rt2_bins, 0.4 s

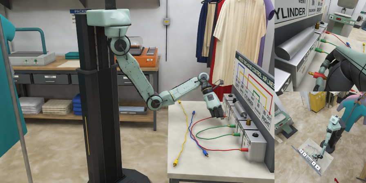R 539 379 40, 32 22 -92, 55 -83 0, 2, tips 23 40 128, 25 68 131, 8 54 76, -14 52 67. Base. Camera 1097 -962 707, -64 69 -34, 74 67 -2

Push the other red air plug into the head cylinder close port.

0 135 131 125 128 128 124 255 127 123 131 127 133 130 128 128 128 128 128 128 128 128 128
